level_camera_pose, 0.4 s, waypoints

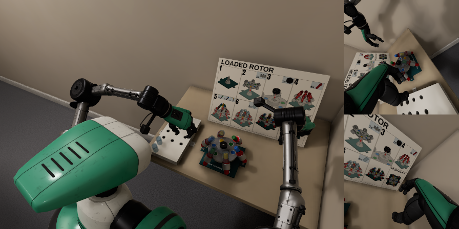R 321 660 463, 0 100 0, 76 0 65, 59, tips 15 10 124, 24 83 126, 6 84 125, -10 40 66, -21 39 59. L -44 682 527, 1 97 23, -95 -6 31, 27, tips 15 -26 124, 24 -68 126, 6 -68 125, -10 -40 66, -21 -39 59. Base. Camera 806, -9 73 67, 99 12 0
R580665366500600500576500565059t500500500i500500500m500500500r500500500l500500500 L489671382501597523405494531027t500500500i500500500m500500500r500500500l500500500 B500500500

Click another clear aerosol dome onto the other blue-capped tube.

L461679384500600505405499532027m500500501l500500499
